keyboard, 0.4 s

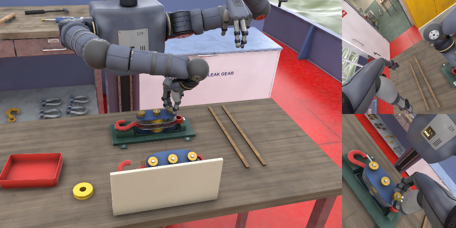R 28 641 1038, 0 100 0, -58 0 82, 17, tips 17 31 124, 23 62 125, 5 63 125, -9 41 57, -22 41 52. L 227 403 1135, 0 100 0, -36 0 93, 96, tips 15 12 123, 23 -106 124, 6 -106 125, -10 -40 66, -21 -39 60. Base. Camera 734, 2 54 84, 100 -4 0

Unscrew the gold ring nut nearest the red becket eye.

R> q45 x15 thumb -1 0 0 ring -1 2 -1 little 0 1 -1
